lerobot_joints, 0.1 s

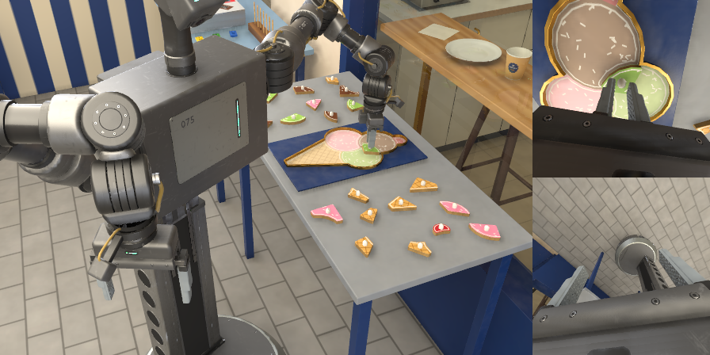R joints 158 45 -137 116 -80 42 -163, 410 -379 1285, 0 0 -100, -77 -64 0, 110. L joints 86 117 -118 102 -59 -5 -62, 106 681 896, 0 0 -100, 70 -71 0, 20. Torso joints 823. Base. Camera 957 -664 1945, -56 56 -61, 72 69 -3
{"right_j1.pos": 157.9, "right_j2.pos": 44.8, "right_j3.pos": -136.6, "right_j4.pos": 116.4, "right_j5.pos": -79.7, "right_j6.pos": 41.7, "right_j7.pos": -163.4, "right_grip.pos": 100, "left_j1.pos": 86.1, "left_j2.pos": 117.2, "left_j3.pos": -117.9, "left_j4.pos": 102.3, "left_j5.pos": -59.0, "left_j6.pos": -4.6, "left_j7.pos": -62.2, "left_grip.pos": 18, "t1.pos": 822.9, "forward.pos": 0.0, "left.pos": 0.0, "turn_left.pos": 0.0}

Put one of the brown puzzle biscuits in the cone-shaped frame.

{"right_j1.pos": 157.9, "right_j2.pos": 44.9, "right_j3.pos": -136.5, "right_j4.pos": 116.5, "right_j5.pos": -79.7, "right_j6.pos": 41.7, "right_j7.pos": -163.4, "right_grip.pos": 100, "left_j1.pos": 84.0, "left_j2.pos": 119.6, "left_j3.pos": -113.3, "left_j4.pos": 103.3, "left_j5.pos": -61.7, "left_j6.pos": -3.4, "left_j7.pos": -61.9, "left_grip.pos": 18, "t1.pos": 822.9, "forward.pos": 0.0, "left.pos": 0.0, "turn_left.pos": 0.0}
